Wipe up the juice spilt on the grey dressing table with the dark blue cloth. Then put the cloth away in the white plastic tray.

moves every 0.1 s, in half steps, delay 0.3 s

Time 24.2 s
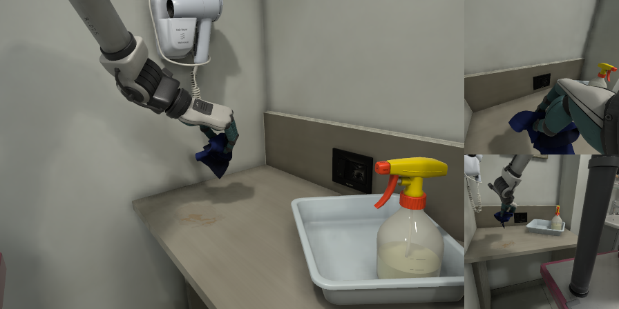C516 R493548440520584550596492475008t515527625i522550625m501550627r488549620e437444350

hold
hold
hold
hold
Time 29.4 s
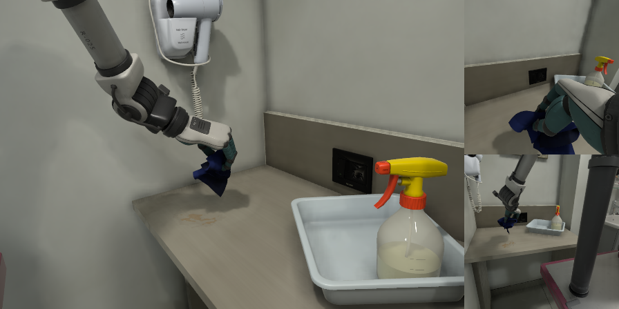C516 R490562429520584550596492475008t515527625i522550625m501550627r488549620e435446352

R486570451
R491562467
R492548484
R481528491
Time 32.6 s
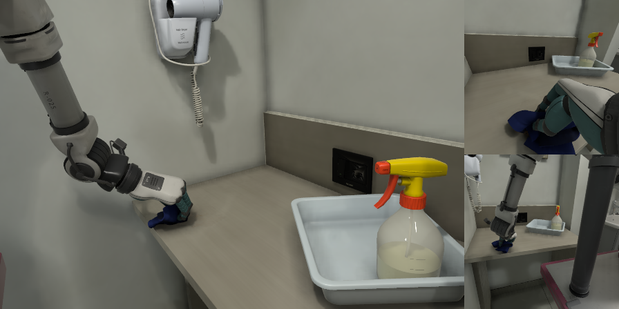C516 R466583431520584550596492475007t515527625i522550625m502549627r488548619e424460364

R583502461
R564502462
R537504465
R503502474e493500499
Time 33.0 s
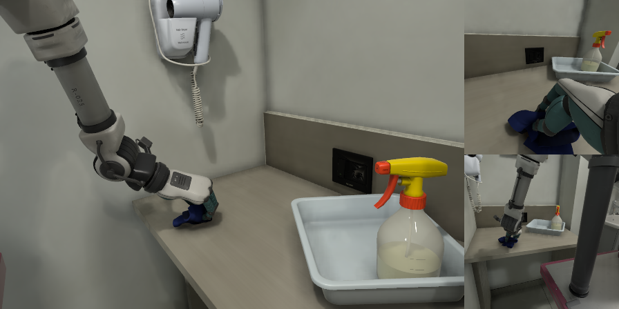C516 R485583425519584550597493475007t515527625i522550625m502549627r488548619e432459363

R472502487
R440504504
R419504520r500499500
R410504535
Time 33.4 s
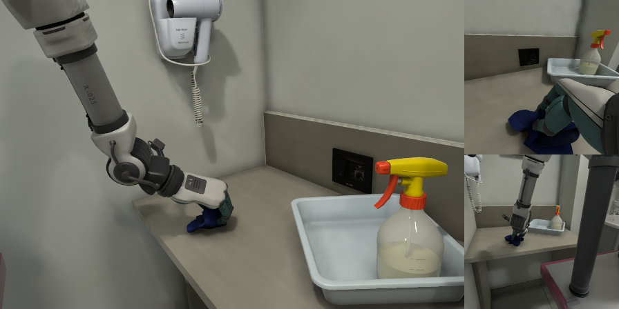C516 R484583421520584550596492474007t515527625i522550625m502550627r488549620e432458362

R417504541
R435504541
R462504537
R496504529
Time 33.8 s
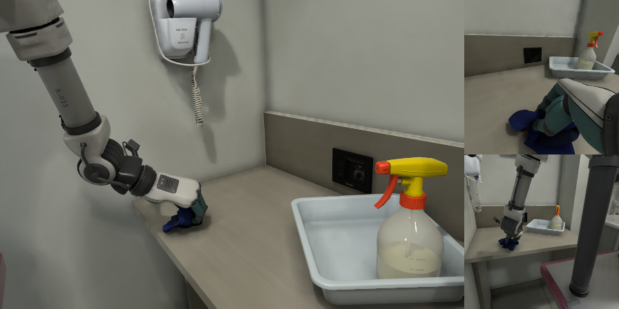C516 R469583427520584550596492474007t515527625i522550625m502550627r488549620e424459363

R528504518
R562504500
R583502484
R588502470
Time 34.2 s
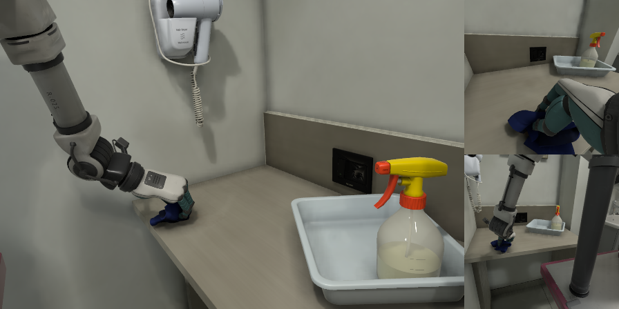C516 R469583433520584550597492475007t515527625i522550625m502549626r488547619e424461364

R584498463
R572472465
R557442471
R537414481r500499500
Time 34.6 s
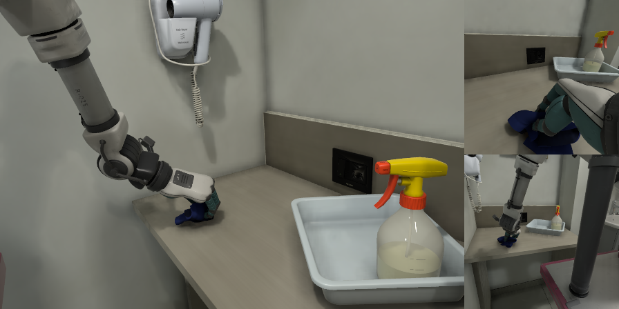C516 R484583428519584550597493475007t515527625i522550625m502549627r488547619e432460363

R517400490
R509396496e495440443
R506402495
R505420496r500498499
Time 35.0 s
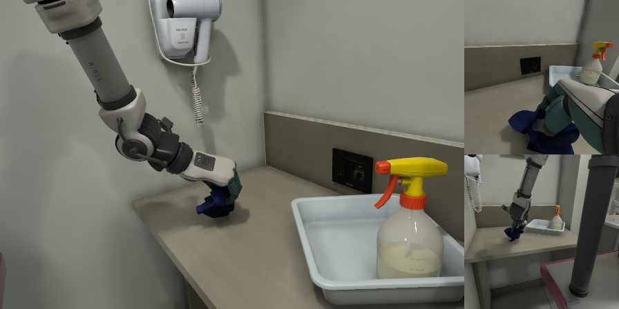C516 R493567424520584550596493475007t515527625i522550625m502550627r488548620e436448354

R503440497
R501466497
R499488498
hold
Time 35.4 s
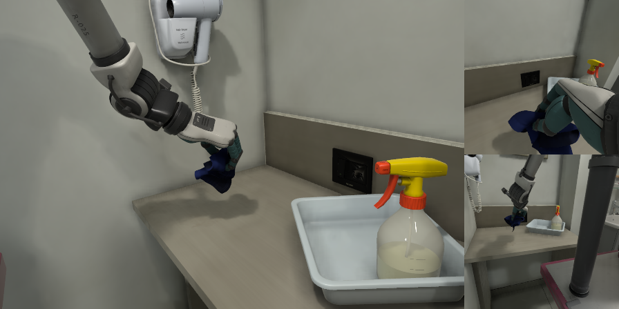C516 R494549423520584550596492475007t515527625i522550625m502550627r487548620e436438343

hold
hold
hold
hold
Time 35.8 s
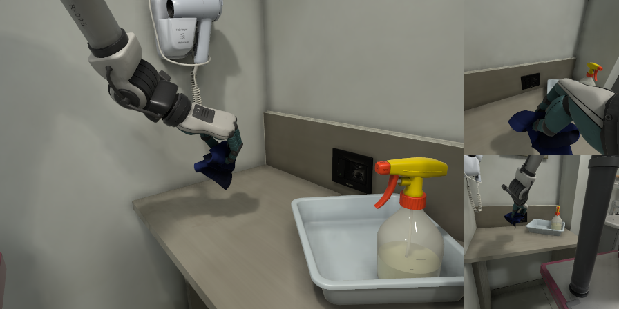C516 R494549423520584550596492475007t515527625i522550625m502550627r487547620e436438342

hold
hold
hold
hold
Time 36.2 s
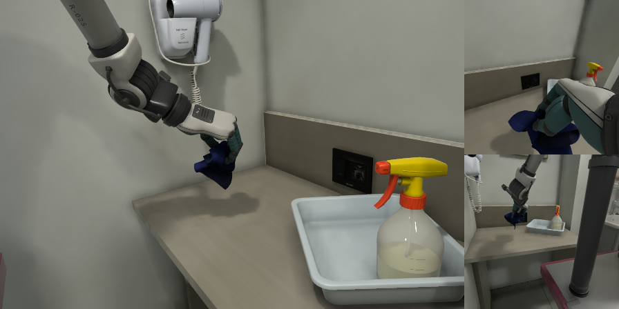C516 R494549423520584550596492475007t515527625i522550625m502550627r487547620e436438343

hold
hold
R519494489
R543490478500502500500
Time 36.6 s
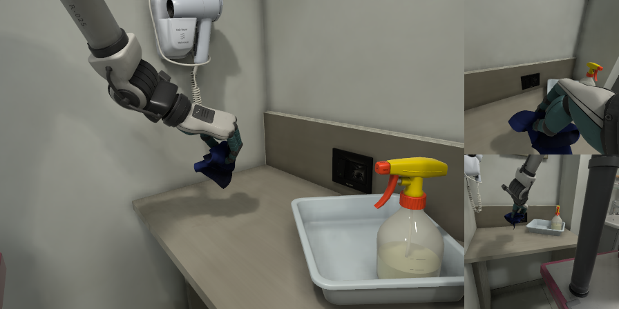C516 R494549423520584550596492475007t515527625i522550625m502550627r487547620e436438343

R565488465
R580488458500504500500
R589486454
R587486455502504499500
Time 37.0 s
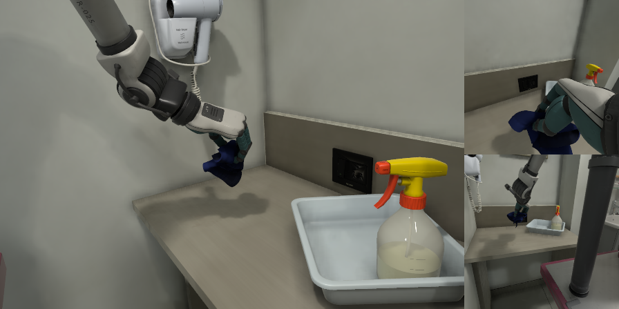C516 R505547418520584549596492474007t515527625i522550625m502550627r487547620e439437341

R591486453
R589488454500504500500
R593492453
R588498452502504499500
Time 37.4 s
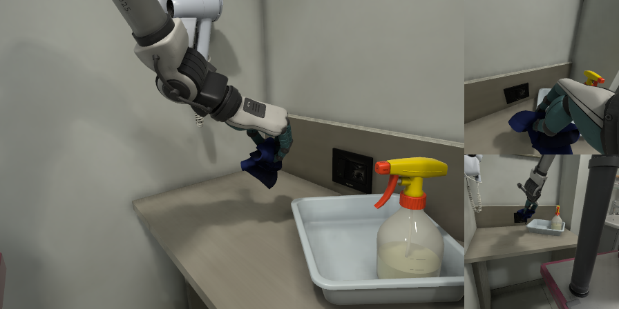C516 R525545408522584549595492471007t515527625i522550625m502550627r487547620e447435337

R584514452
R573532457
R552560469499502498500
R524580485
